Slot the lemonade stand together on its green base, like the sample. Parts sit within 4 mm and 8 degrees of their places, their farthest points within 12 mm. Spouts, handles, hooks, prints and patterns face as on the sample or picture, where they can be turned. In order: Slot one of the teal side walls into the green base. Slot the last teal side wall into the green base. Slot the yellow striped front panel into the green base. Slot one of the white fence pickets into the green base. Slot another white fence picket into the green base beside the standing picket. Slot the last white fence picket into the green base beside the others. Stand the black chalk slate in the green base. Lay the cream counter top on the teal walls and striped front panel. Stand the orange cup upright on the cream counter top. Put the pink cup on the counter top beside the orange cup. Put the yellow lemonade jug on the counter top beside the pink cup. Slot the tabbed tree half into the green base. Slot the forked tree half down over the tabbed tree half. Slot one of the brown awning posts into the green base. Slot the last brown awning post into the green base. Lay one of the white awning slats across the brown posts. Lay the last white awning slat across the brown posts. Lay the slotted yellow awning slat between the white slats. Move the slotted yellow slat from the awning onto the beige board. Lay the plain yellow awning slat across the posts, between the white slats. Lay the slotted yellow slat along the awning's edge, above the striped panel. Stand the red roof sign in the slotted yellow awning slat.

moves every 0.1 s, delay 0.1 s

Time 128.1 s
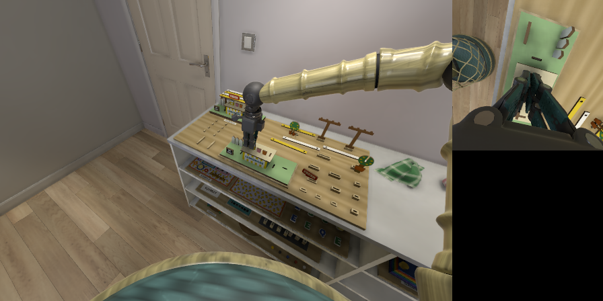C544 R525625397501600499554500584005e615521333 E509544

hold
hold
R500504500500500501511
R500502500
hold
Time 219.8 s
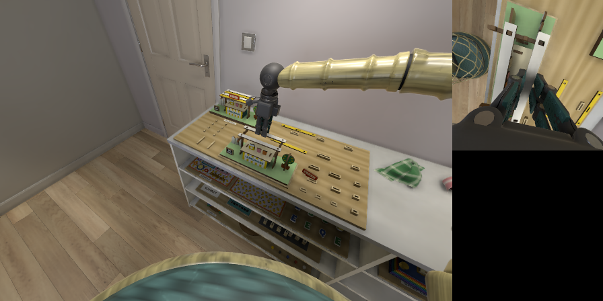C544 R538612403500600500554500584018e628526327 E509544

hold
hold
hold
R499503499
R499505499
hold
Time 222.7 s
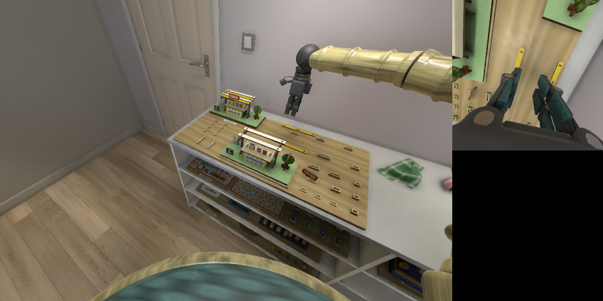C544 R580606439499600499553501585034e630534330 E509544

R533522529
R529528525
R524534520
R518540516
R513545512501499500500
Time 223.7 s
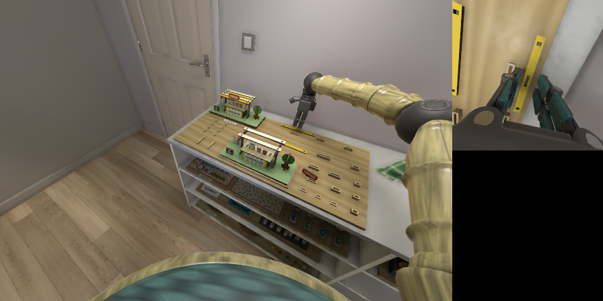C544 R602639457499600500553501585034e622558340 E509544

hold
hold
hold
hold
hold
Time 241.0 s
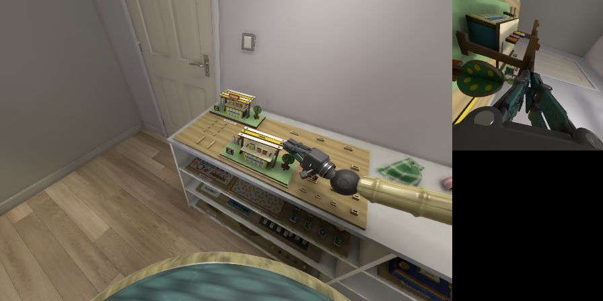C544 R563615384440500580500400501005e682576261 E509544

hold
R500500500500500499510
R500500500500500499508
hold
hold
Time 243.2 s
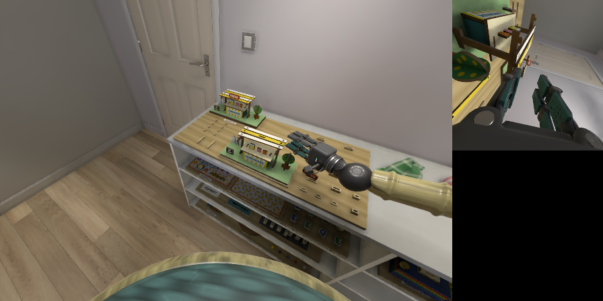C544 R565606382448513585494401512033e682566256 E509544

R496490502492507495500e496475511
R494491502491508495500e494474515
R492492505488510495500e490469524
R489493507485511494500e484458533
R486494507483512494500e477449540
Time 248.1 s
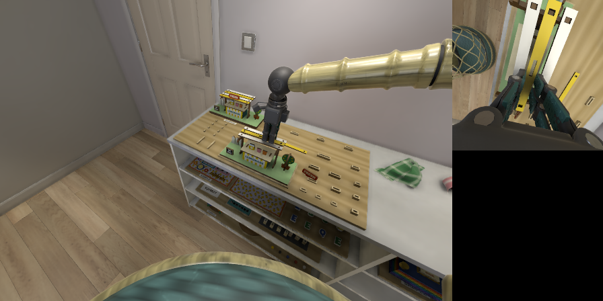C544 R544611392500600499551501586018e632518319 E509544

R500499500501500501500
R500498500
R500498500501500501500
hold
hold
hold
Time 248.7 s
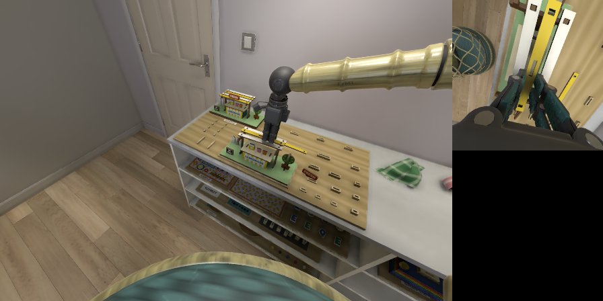C544 R544611393499600500551500586018e633518319 E509544

hold
R499499499501500501500
hold
R500499500
hold
hold
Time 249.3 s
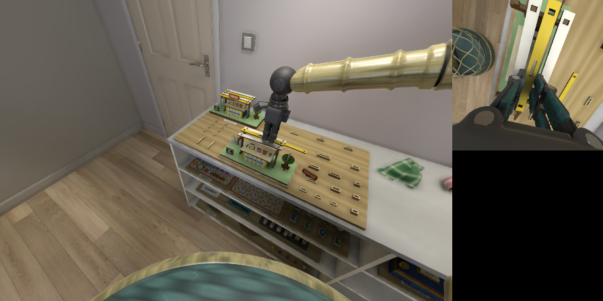C544 R544610392498600501551500586018e634518318 E509544

R501492501
R504484505
R513485517500501500500
R522491530
R529497539499501500500
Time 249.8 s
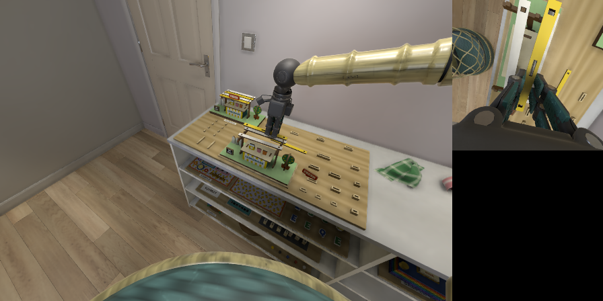C544 R550605400498600501552500585018e635518318 E509544

R530501541500501499500
R525509534
R518519525501501499500
R511534515
R505547507
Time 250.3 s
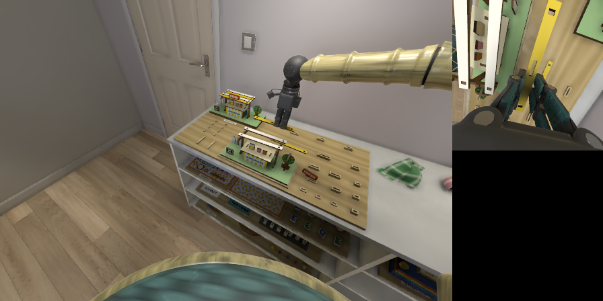C544 R561611415499600500553501585018e633523322 E509544

R500555501
R499555499
R499549499
R499538500
R500526500
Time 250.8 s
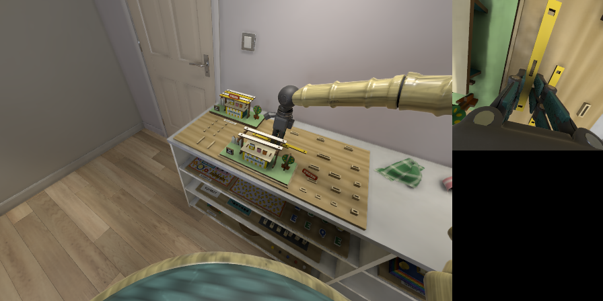C544 R561640416499600500553500585018e632537328 E509544

R500516499
R500507499
R499502500
hold
hold
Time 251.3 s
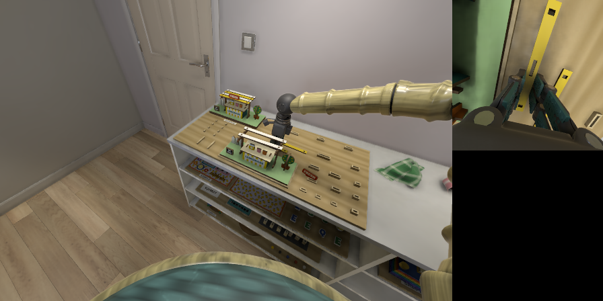C544 R561644416499600501553500585018e632539329 E509544

R500502500
R499505500
R499505500
R500503500
hold
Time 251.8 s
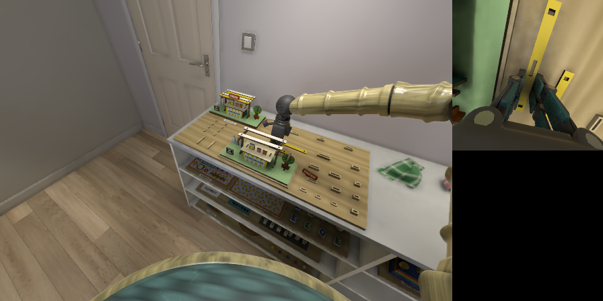C544 R561646416499600501553500585018e632540330 E509544

hold
hold
R499500499
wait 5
R500501500
hold
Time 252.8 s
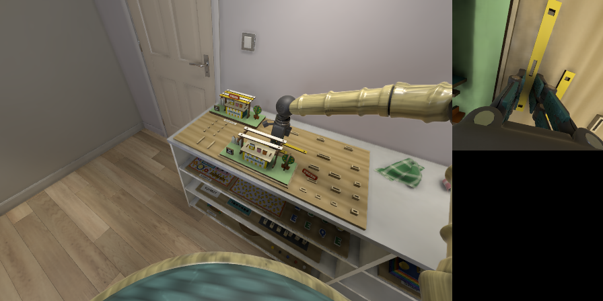C544 R561646416499600501553500585018e632540330 E509544

hold
R500500500
hold
hold
R499500500500500500515
hold
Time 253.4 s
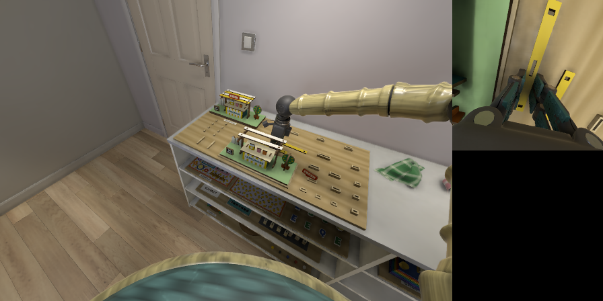C544 R561646416499600500553500585018e632540330 E509544

hold
R500499500
hold
hold
hold
R499487500500504500467
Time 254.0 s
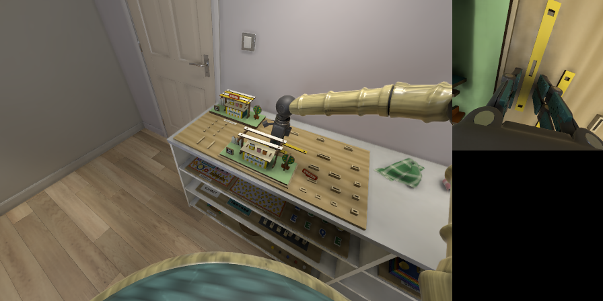C544 R561646416499600500553500585033e632540330 E509544

R499473500500509500500
R497458499500518500500
R494450498500526500500
R490448497500531500500
R486453496499532500500
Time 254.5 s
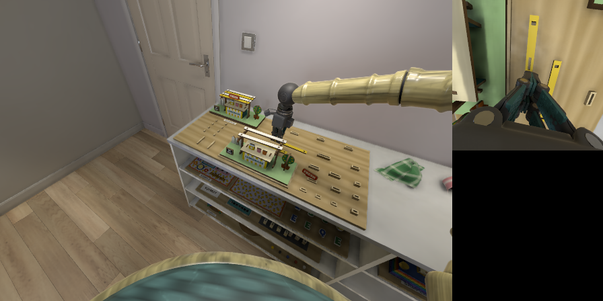C544 R560630416499600501573500569000e631530327 E509544

R482460495499531500500
R478467495499530500500
R473474493499529500500
R468480492500528500500
R463488490500529500500
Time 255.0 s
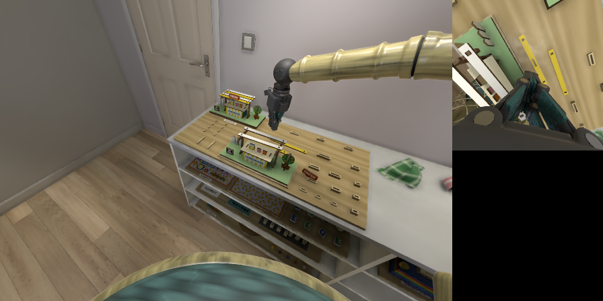C544 R550610413499600500598501518000e624515324 E509544

R457494488499531500500
R452499488499532500500
R451502488500531500500
R458504489500524500500
R469505491500516500500
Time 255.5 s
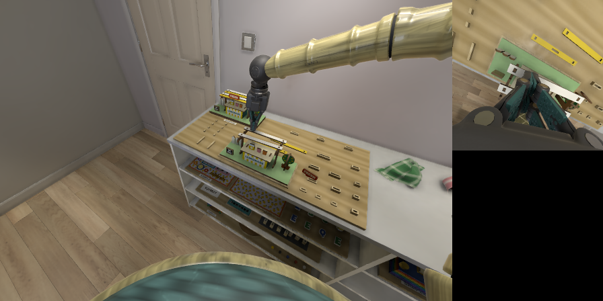C544 R527607407500600500592500462000e607504328 E509544

R483508495500509501500
R493510498500505501500
R498507500
R499502500
hold
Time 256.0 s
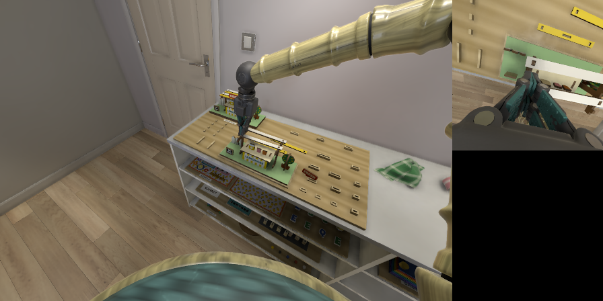C544 R518611404500600500584500446000e599502330 E509544

hold
R501502500
R501505500
R500505499
R500504499
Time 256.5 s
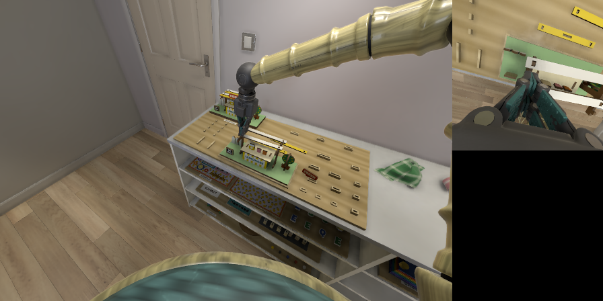C544 R518612404500600500584500446000e599503331 E509544

R500505500
R501507501
R501509502
R501509502
R501510501
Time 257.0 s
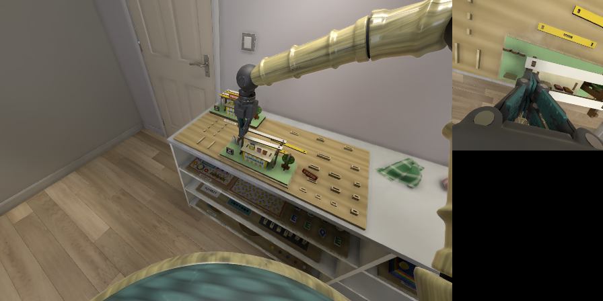C544 R518613405500600500584500446000e599504331 E509544

R501511500
hold
hold
R501503500
R502495500
R506488497
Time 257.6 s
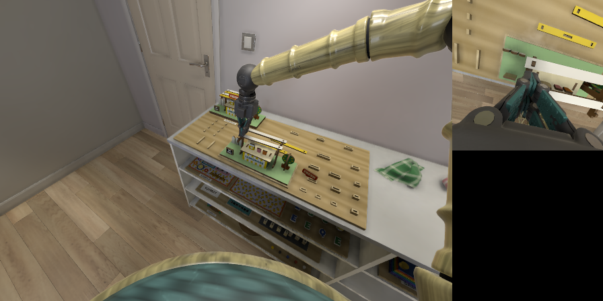C544 R518613405500600500584500446000e599503331 E509544

R513484492
R525487484
R537492479
R545496475
R546499473
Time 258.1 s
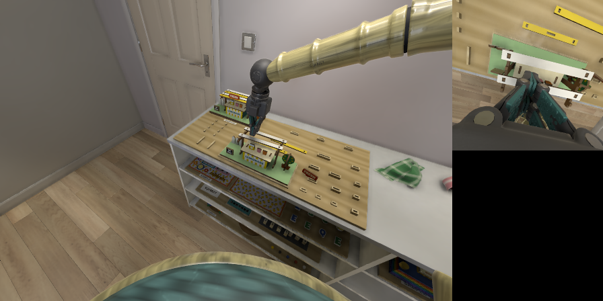C544 R534607396499600500585501447000e613499320 E509544

R543501474
R538503478
R530505483
R522507488
R511508493
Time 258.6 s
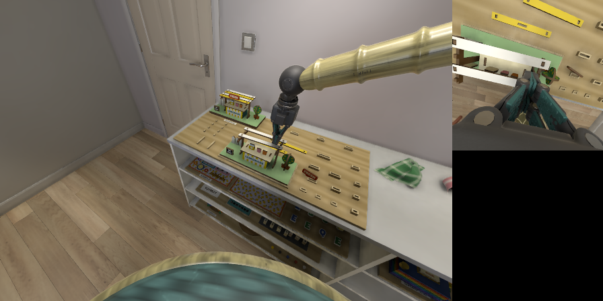C544 R552609385499600500585501447000e629499308 E509544

R504509497
R500506500
hold
hold
hold
R500502500
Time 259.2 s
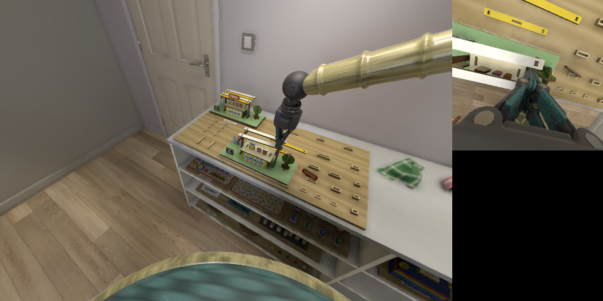C544 R554611385500600500584500447000e630500308 E509544

R500504500
R500504500
R500504500
R499505499
R498507497
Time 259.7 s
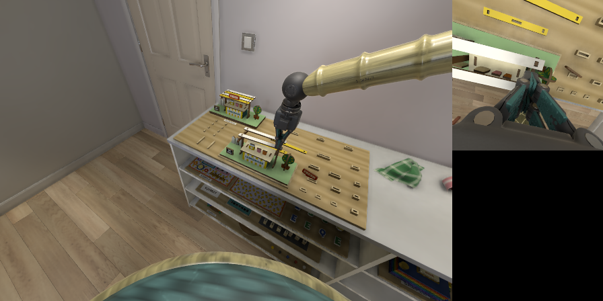C544 R554612385499600500584500446000e630500308 E509544

R498509496
R498510497
R499510499
R500511499
hold
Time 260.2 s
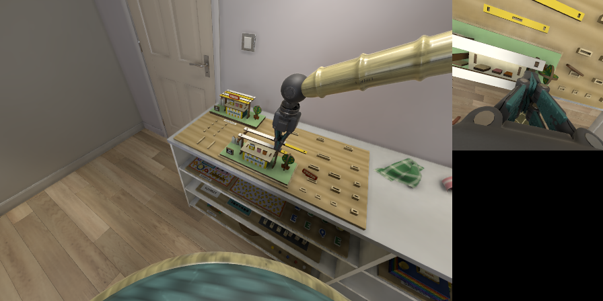C544 R553613384500600500584500446000e630500309 E509544

hold
R501508500
R501505500
R500500500
R500495500500500500520
R500492500
R500491499
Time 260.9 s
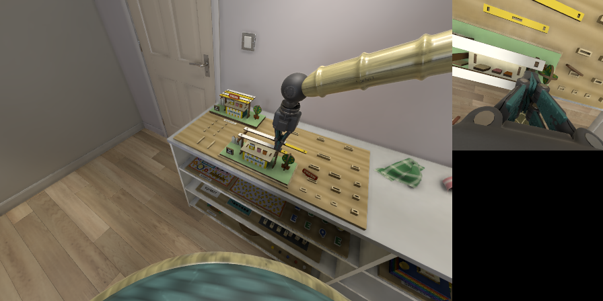C544 R553612383500600500584500446000e629499308 E509544

R500495499
hold
hold
hold
R499499500
hold
